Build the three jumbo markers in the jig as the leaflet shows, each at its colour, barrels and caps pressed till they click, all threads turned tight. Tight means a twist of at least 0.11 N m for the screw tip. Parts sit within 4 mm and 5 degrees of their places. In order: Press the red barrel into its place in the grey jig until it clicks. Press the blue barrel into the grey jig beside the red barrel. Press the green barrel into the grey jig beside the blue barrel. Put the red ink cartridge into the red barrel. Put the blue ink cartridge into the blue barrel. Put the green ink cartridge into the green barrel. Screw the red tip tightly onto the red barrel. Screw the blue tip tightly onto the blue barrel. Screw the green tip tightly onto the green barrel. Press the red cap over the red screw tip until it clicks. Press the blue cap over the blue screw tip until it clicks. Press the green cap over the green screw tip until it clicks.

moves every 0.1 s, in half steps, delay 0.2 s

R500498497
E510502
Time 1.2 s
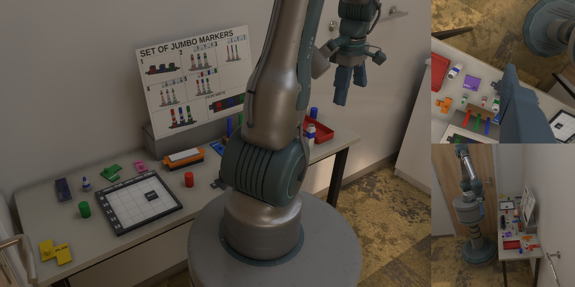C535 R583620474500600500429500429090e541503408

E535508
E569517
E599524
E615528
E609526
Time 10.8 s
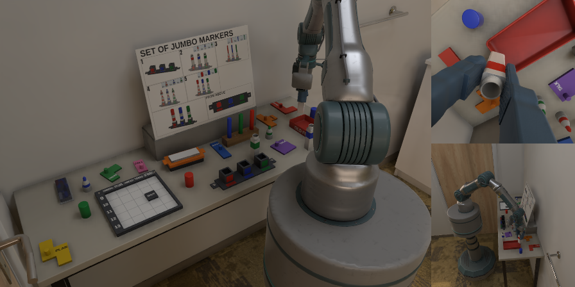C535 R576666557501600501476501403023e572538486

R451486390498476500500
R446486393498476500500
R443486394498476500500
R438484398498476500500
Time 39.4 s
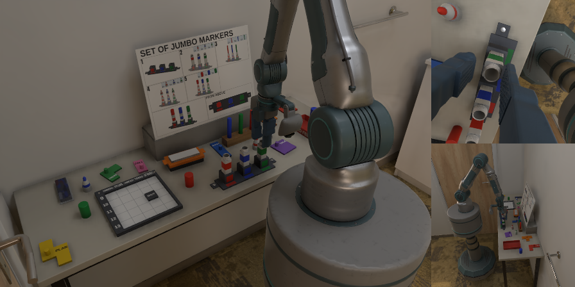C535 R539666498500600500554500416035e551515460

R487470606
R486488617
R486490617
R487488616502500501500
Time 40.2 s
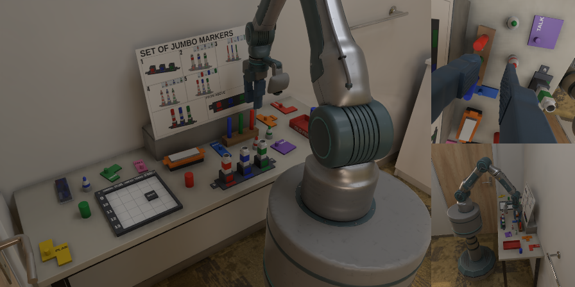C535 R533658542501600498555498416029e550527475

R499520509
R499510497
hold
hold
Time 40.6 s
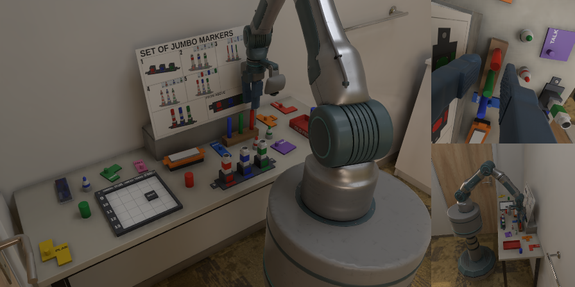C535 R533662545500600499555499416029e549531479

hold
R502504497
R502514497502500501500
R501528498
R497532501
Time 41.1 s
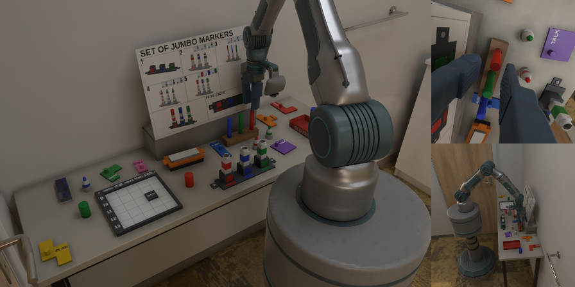C535 R533663544500600500555499416029e549532480

R496526502
R497514501
hold
hold
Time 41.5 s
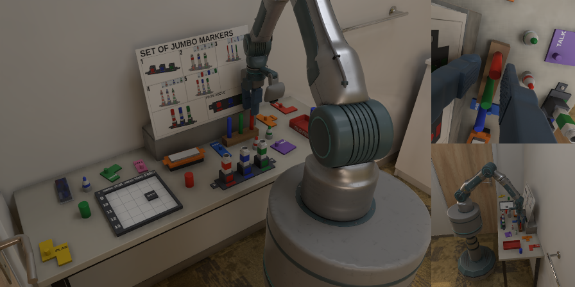C535 R532669545500600500555500416029e549535482

R500498496500500500481
hold
R499500497
hold
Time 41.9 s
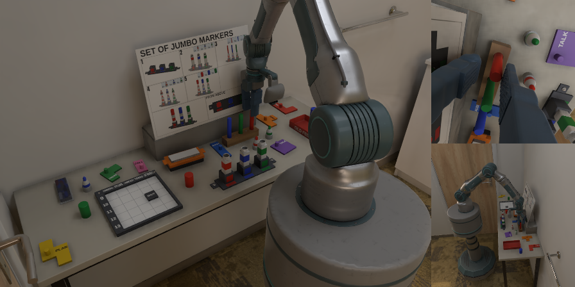C535 R533670545500600500555500416028e549536482

hold
hold
R501498498502500501496
R501498498502500501505
hold
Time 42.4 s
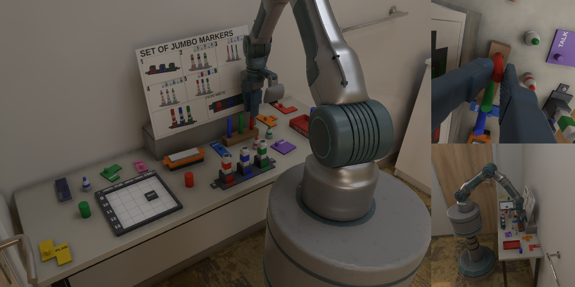C535 R532670545500600500555500416014e549536483

hold
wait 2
R499486497
R499470497
R499442494
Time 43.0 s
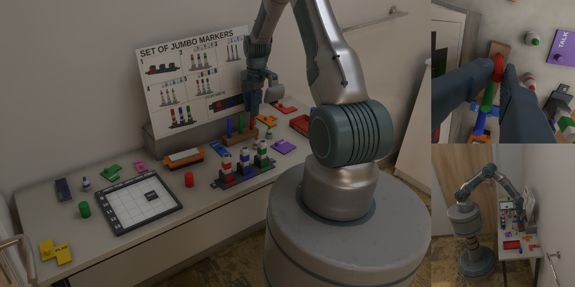C535 R533670545500600500555500416014e549535482

R495422485
R485420457
R473434428498500499500
R465452406
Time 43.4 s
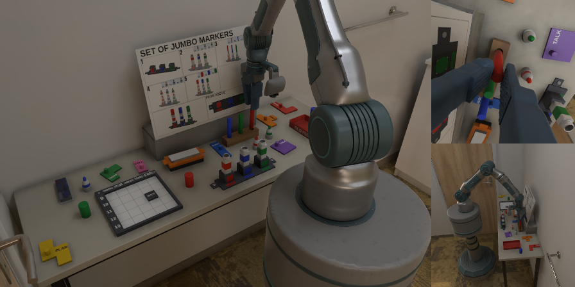C535 R531657542499600501555501416014e550527474

R462462400
R463468395497500498500
R461468394
R461468394
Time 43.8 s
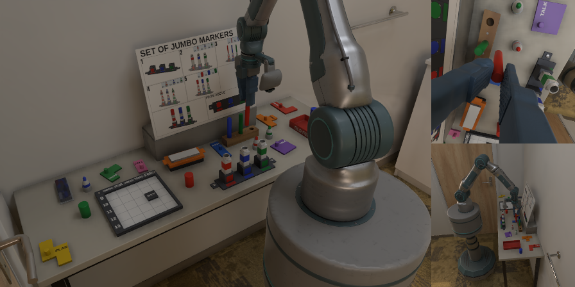C535 R525649525500600501554500416014e547516460

R461468394497500501500
R461470394
R461470394
R463470395496500500500
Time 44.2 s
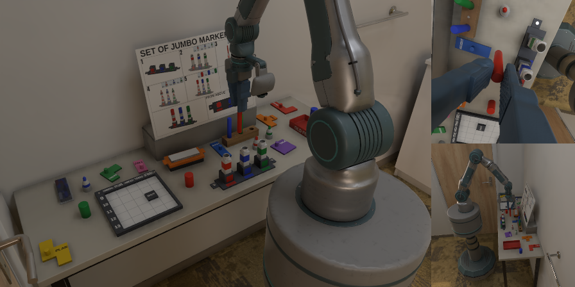C535 R518643504501600500554499416014e546508445

R464472401
R471494420
R479516444
R490526472
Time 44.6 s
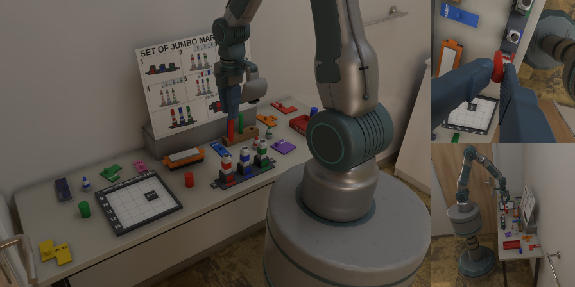C535 R510638484502600499554498416014e547503433

R497520491
hold
R502502497
hold
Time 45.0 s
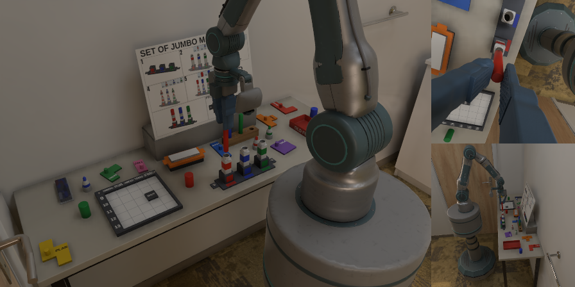C535 R508643479502600498554497416014e544504434

R501498498
hold
hold
hold
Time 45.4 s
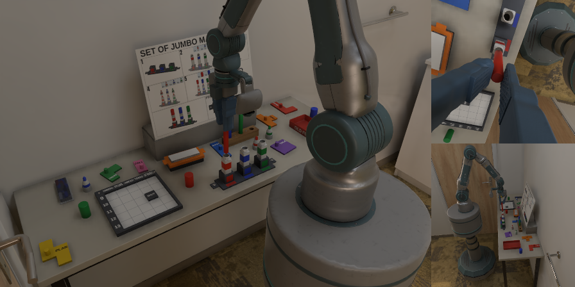C535 R508643479501600498554497416014e545504434

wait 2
R503504499
R501510498501500498500
R501516498
R501518498
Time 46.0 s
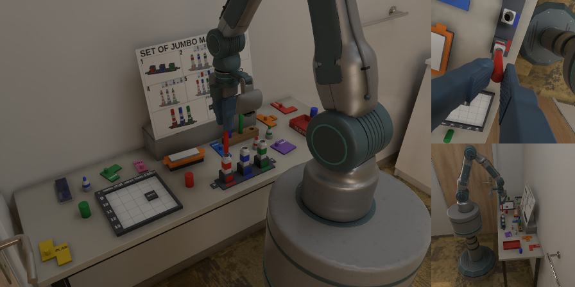C535 R508644479502600498554497416014e544505435

R502522497
R502530497
R501540498
R501548498
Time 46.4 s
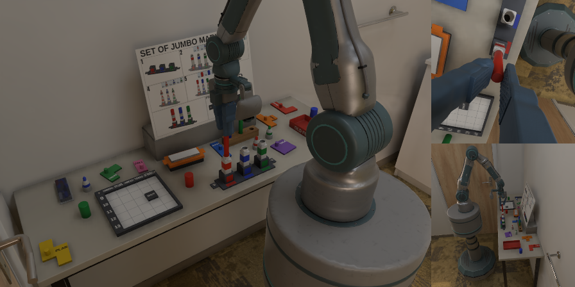C535 R508649479502600498554497416014e541507438

R501552498
R501552498
R501550498
R501546498
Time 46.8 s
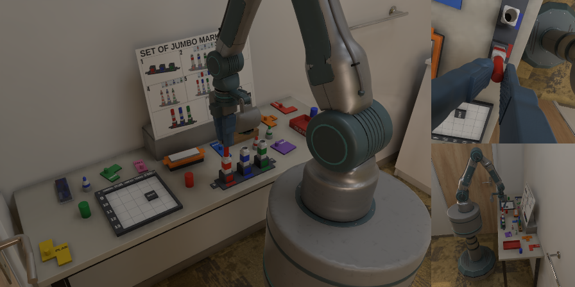C535 R508660479502600498554497416014e535512446

R501534498
R501520498
hold
hold
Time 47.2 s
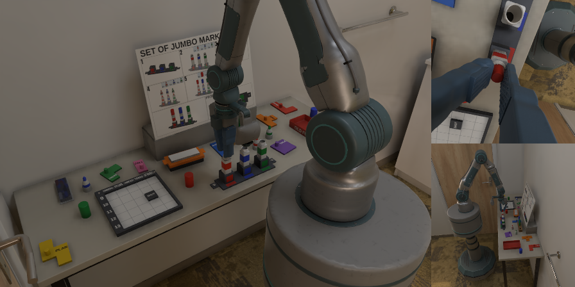C535 R508667479502600498554497416014e531516451

hold
R501498498500500500513
hold
hold
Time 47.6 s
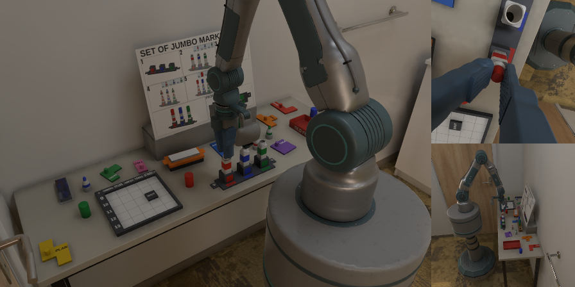C535 R508668479502600498554497416014e531516451

hold
hold
hold
R503488495
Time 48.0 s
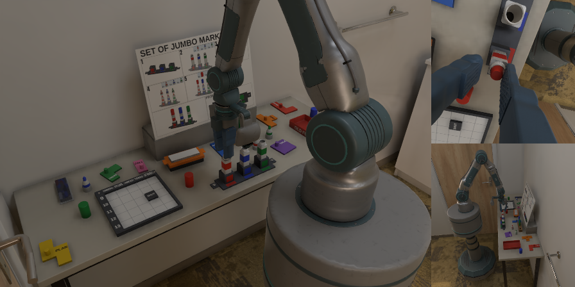C535 R508668479502600498554497416027e531516451

R503476495
R504454500
R503442514
R505450551
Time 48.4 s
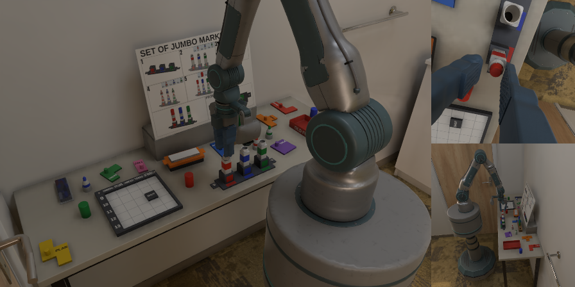C535 R509663479502600498554497416027e533513448

R508470588
R510488611500500500500
R508494614502500501500
R509498612
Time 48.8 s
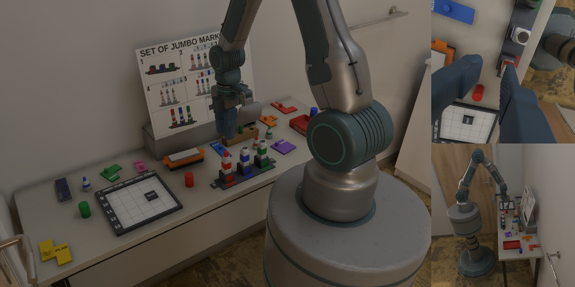C535 R510656494502600498554497416027e538513451

R509498612503500502500
R509498612
R507500607
R505514584
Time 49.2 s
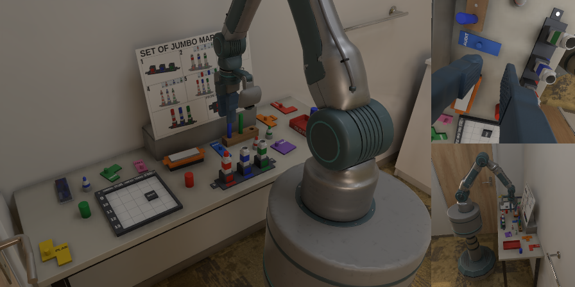C535 R511656520501600498554498416027e539520463

R504530557
R502532527504500500500
R500522507
R499508497
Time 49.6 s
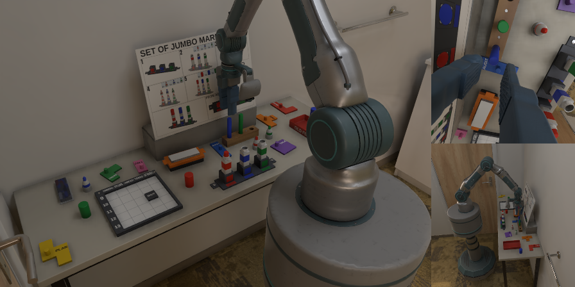C535 R512661531501600499554498416027e539528472

hold
hold
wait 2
R500498496
hold
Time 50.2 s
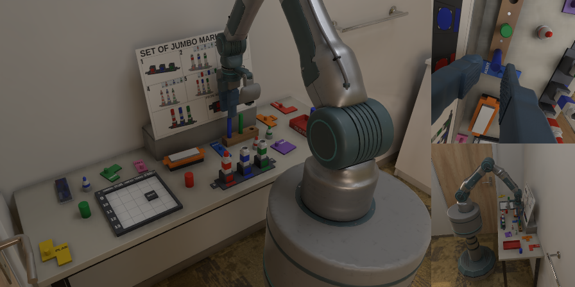C535 R512663531500600500554500416027e538528472

hold
R499496497
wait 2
R500504496
R500510496
R499520497
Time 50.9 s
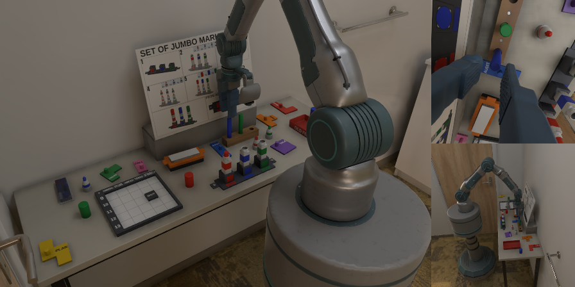C535 R512663531500600500554500416027e538528472

R499522502
R499518502
R499510502
hold
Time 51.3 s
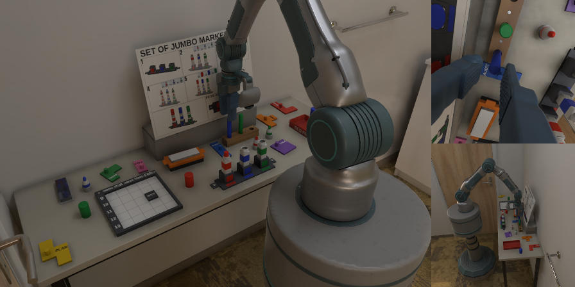C535 R512667531500600500554500416027e537531474

hold
hold
R499496497500500500483
R499498497
hold
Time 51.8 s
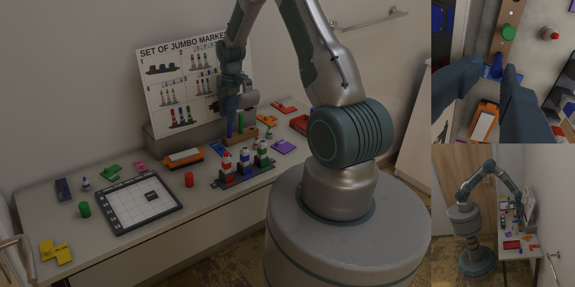C535 R512668531500600500554500416027e537531475

hold
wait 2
R499496497500500500519
hold
hold
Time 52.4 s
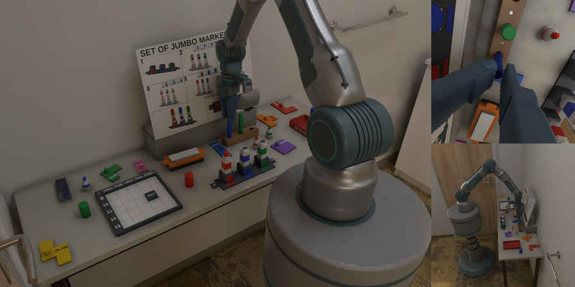C535 R511668531500600500554500416010e537532475

hold
hold
hold
hold
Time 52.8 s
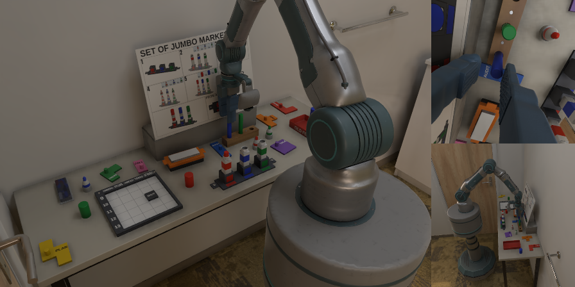C535 R511668531500600500554499416029e537532475

hold
R502490497
R503480495
R503468492502500501500
R504462491
R503466492
R502478497
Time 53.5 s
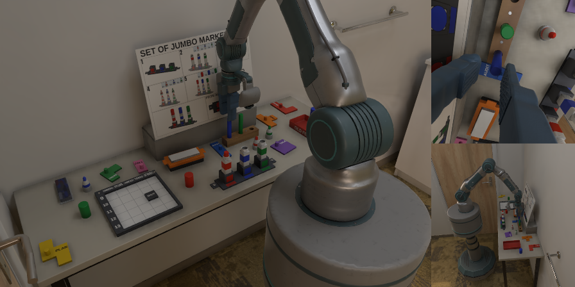C535 R512664531500600500554500416029e538528472

R499490497
hold
hold
R501504498
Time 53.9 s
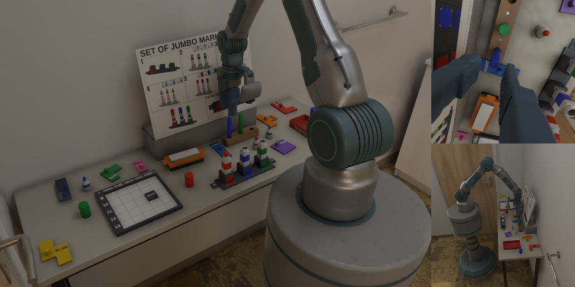C535 R512660530500600500554500416029e539527471

R500514500
R497524501
R496528502
R497522501
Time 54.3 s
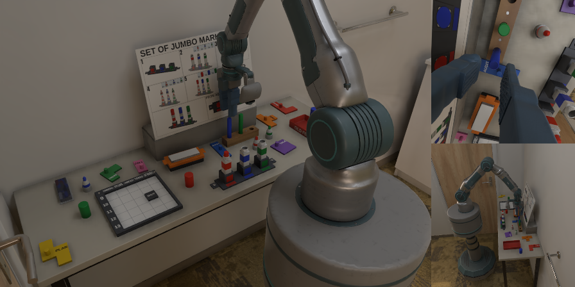C535 R512663531500600500554500416029e538528472

R498514499
R498504499500498500500
hold
R501498498500500500500
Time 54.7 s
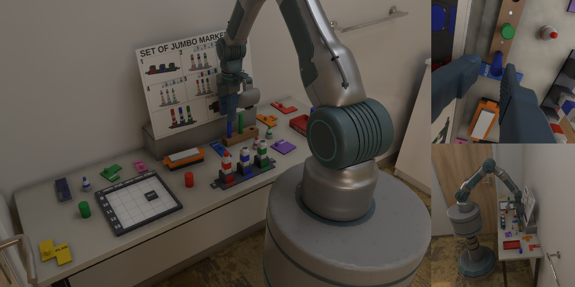C535 R512667531500600500554500416029e537531474

R501498498500502500481
hold
hold
hold
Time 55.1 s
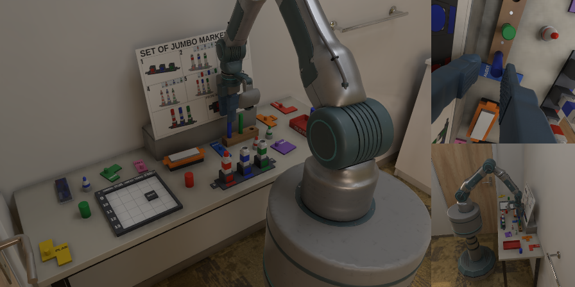C535 R512667532500600500554500416028e537531475

hold
hold
R500496496500498500519
hold
R499498497500500500500
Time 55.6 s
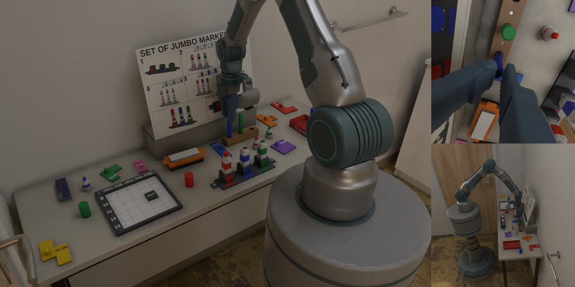C535 R512667531500600500555500416010e537531475

hold
hold
hold
hold
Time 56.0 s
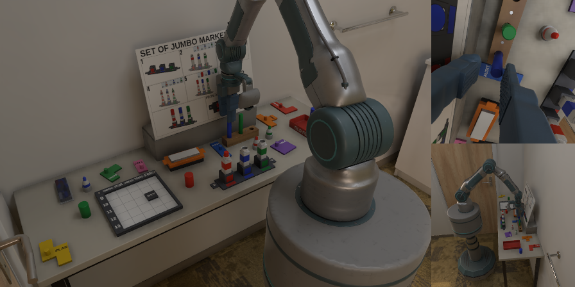C535 R511667531500600499555499416029e537531475

hold
R501488496
R502478494
R503466492
R504462493
R503468495
R503480495
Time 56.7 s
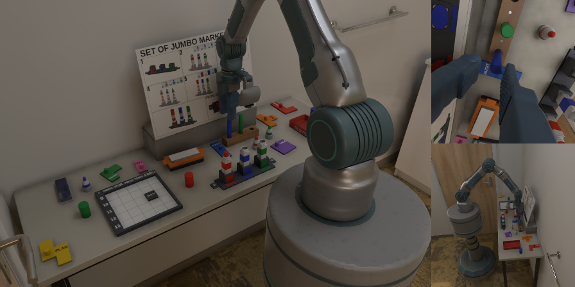C535 R512663531500600500555500416029e538528472

R501490496
hold
hold
hold
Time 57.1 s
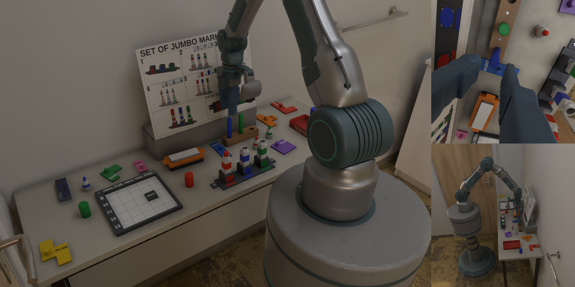C535 R512660530500600499555500416029e539527471

R499504497502502501500
R499514497
R498526499
R498532503503500499500
R497526505
